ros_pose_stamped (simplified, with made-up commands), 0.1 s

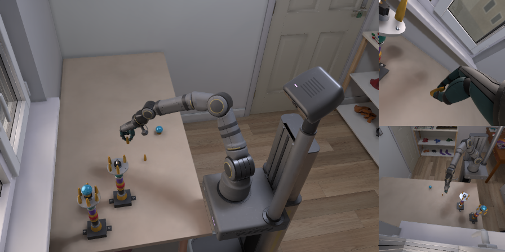R 485 -319 229, 1 -1 -100, 95 -31 1, 1, tips 13 31 104, 13 51 105, 6 38 53. Base. Camera 498 839 1453, -18 -69 -70, -98 20 5
pose: {position: {x: 0.4849, y: -0.3192, z: 0.2289}, orientation: {x: 0.808, y: 0.589, z: 0.000, w: 0.005}}
gripper: {position: 0.0005}
thumb: {thumb_x: 0.0128, thumb_y: 0.0312, thumb_z: 0.1042}
index: {index_x: 0.0130, index_y: 0.0509, index_z: 0.1050}
middle: {middle_x: 0.0058, middle_y: 0.0378, middle_z: 0.0531}
base: {forward: 0.0000, left: 0.0000, turn_left: 0.000}

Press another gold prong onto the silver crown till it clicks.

pose: {position: {x: 0.5081, y: -0.2600, z: 0.2735}, orientation: {x: 0.766, y: 0.642, z: 0.002, w: 0.001}}
gripper: {position: 0.0000}
thumb: {thumb_x: 0.0136, thumb_y: 0.0411, thumb_z: 0.1013}
index: {index_x: 0.0150, index_y: 0.0408, index_z: 0.1020}
middle: {middle_x: 0.0057, middle_y: 0.0373, middle_z: 0.0538}
base: {forward: 0.0000, left: 0.0001, turn_left: 0.000}
